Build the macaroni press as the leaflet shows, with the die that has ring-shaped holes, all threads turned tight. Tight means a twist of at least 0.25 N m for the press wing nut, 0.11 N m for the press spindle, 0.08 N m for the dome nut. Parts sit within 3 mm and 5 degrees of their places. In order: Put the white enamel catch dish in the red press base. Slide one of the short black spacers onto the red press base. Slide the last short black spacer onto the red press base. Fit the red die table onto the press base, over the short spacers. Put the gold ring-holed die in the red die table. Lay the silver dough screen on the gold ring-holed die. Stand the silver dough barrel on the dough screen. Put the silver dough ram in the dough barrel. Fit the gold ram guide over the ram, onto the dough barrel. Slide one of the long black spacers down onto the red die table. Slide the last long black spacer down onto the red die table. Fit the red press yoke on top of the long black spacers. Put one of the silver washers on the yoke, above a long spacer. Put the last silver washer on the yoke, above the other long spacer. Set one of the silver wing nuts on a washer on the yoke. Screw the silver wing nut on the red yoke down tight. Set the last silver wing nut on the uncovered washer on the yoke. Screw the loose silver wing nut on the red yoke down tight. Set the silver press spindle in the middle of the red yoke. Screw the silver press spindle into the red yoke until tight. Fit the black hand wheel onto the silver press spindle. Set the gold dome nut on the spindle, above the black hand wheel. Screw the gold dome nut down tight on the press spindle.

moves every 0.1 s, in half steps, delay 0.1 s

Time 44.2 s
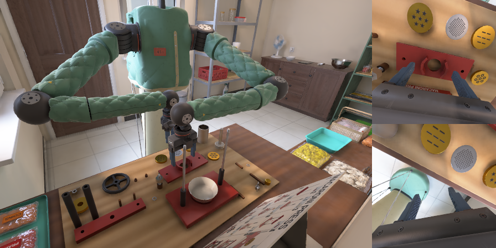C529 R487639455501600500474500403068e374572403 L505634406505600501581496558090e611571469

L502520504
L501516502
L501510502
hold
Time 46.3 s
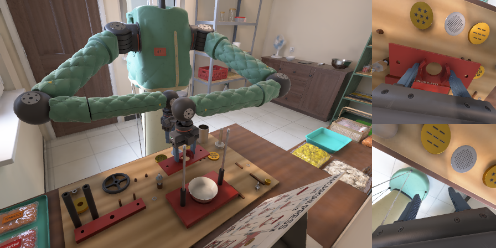C529 R487639455501600500474500403068e374572403 L506621402504600501582496558069e612561466

L516388465
L516390465
L516390465499500503500
L516388465e497444484
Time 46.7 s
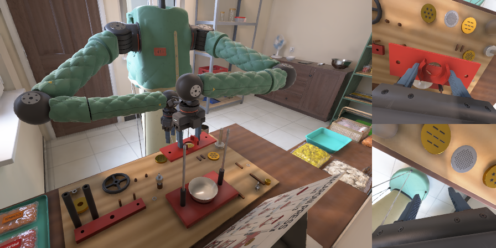C529 R487639455501600500474500403068e374572403 L510599394503600501582497557069e613550463

L517392467499500503500e495446485
L518388464e492444484
L522394458499500503500e487448482
L524408448
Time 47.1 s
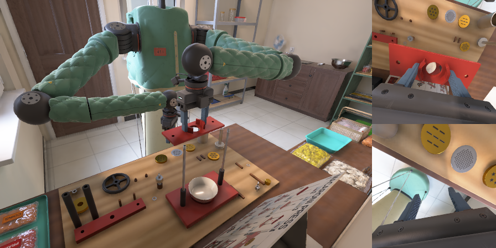C529 R487639455501600500474500403068e374572403 L513577386501600501582499557069e612538460

L534438428499502503500
L538476417
L530516439
L519534466
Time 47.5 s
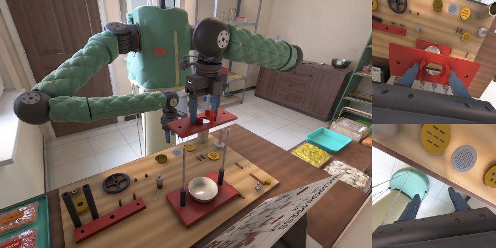C529 R487639455501600500474500403068e374572403 L520567371500600501583500556069e609534457

L510528488
hold
hold
hold
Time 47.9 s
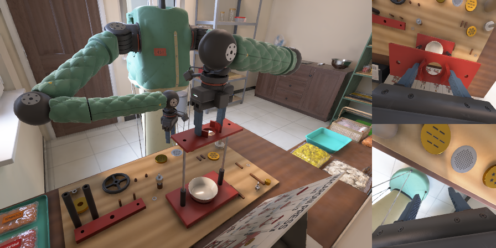C529 R487639455501600500474500403068e374572403 L522572368500600500583500556069e608536457

L502506504497500499500
L503516505497502499500
L503518505497502499500
L502514504
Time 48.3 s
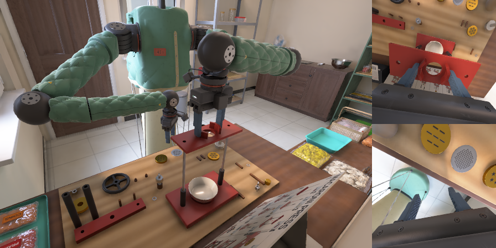C529 R487639455501600500474500403068e374572403 L522575368501600499583500555069e609538458

L502514504e494508496
L500512504e494508496
L500506504e494506496
hold
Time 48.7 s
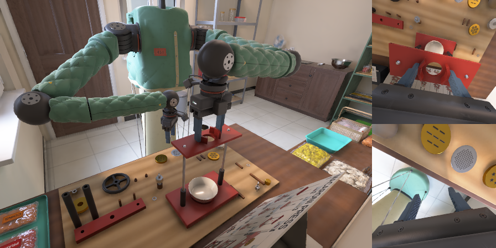C529 R487639455501600500474500403068e374572403 L522579368501600498583500556069e610538458

hold
hold
L502514504
L502538504
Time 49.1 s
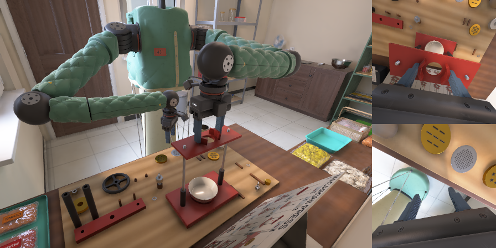C529 R487639455501600500474500403068e374572403 L522580368501600498583500556069e610539459

L502560504
L499568503
L499574503
L500576504
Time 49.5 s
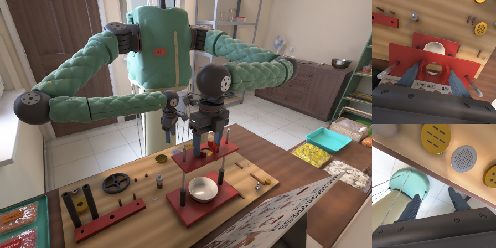C529 R487639455501600500474500403068e374572403 L522595368501600499583500556069e609547460

L502576504
L502576504e487540500
L502566504e486534498
L500558504e486532498
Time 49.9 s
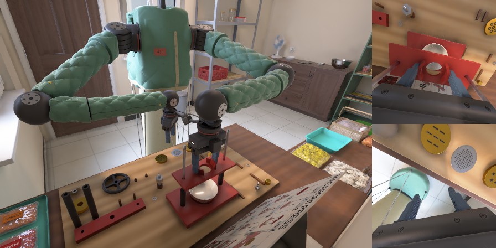C529 R487639455501600500474500403068e374572403 L522612368501600499583500556069e608555461

L500538504e488526497
L500524504e490518498
L502508504
hold
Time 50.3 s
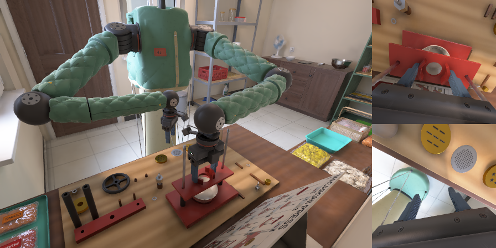C529 R487639455501600500474500403068e374572403 L522618368501600499583500556069e608558461

hold
hold
L499500503500500500510
hold
L502500504
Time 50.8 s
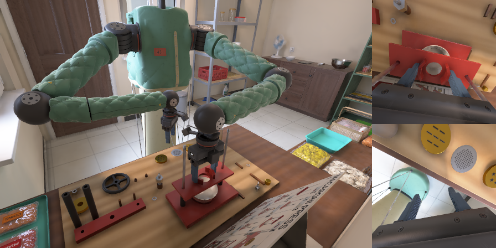C529 R487639455501600500474500403068e374572403 L522619368501600498583500556078e607558461

hold
hold
hold
hold
L501472502
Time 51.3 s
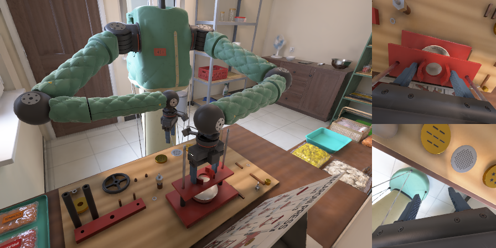C529 R487639455501600500474500403068e374572403 L522619368501600499583500556079e608558461

L501448502
L501428502500490500500
L500424504501480502500
L500426504501470502500
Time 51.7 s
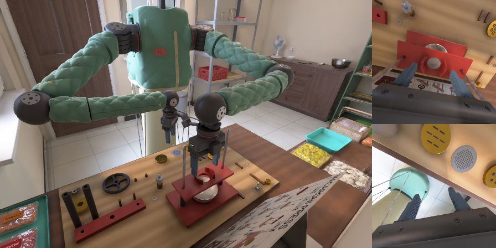C529 R487639455501600500474500403068e374572403 L522606368501600499579500561079e609553460

L502436504500464500500
L501444506500462500500e496480493
L503448510500462500497
L506454517500462500500
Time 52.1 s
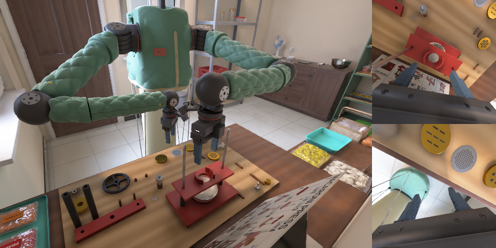C529 R487639455501600500474500403068e374572403 L522594369501600499559500580079e609548460

L508464525500464500500
L510474535501464502500
L514482542501462502500
L516490550500462500500
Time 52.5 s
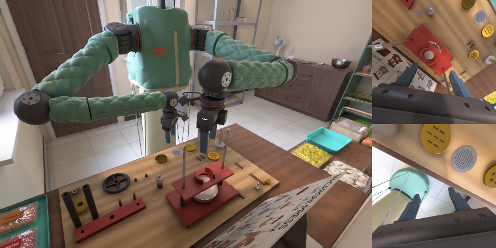C529 R487639455501600500474500403068e374572403 L524589375500600499535501594076e614548463

L516494557500462500500
L518502560500462500500
L518510560501464502497
L521528566501464502500e532524538
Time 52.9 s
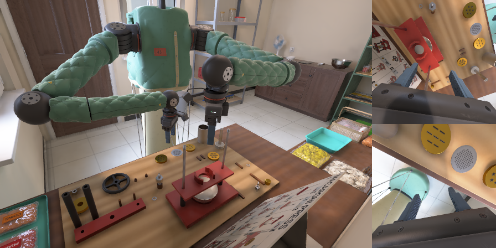C529 R487639455501600500474500403068e374572403 L528589387501600499508501600076e621551470

L522542567500466500500
L521554566500470500500
L518566560503476501500
L517570554503482501500
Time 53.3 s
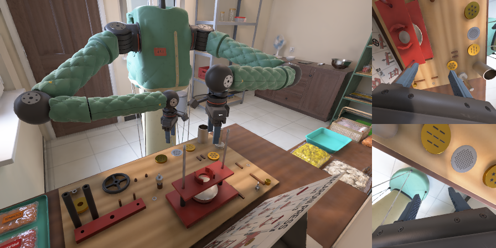C529 R487639455501600500474500403068e374572403 L532601400500600500486501599073e628558480

L516570552500484500500
L517572554500482500500
L515570553500482500500
L516572555500482500500
